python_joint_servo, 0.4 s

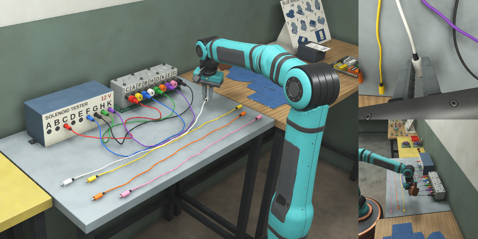R joints 34 -2 106 -8 70 50, 541 -359 66, 2 -17 -99, 99 14 -1, 12. Camera -126 1131 865, 41 -77 -49, -86 -50 6
arm.servo_j([0.594, -0.029, 1.842, -0.140, 1.218, 0.878])
arm.gripper.move(0.012)

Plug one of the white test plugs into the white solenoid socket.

arm.servo_j([0.533, 0.001, 1.764, -0.093, 1.226, 0.578])
arm.gripper.move(0.000)
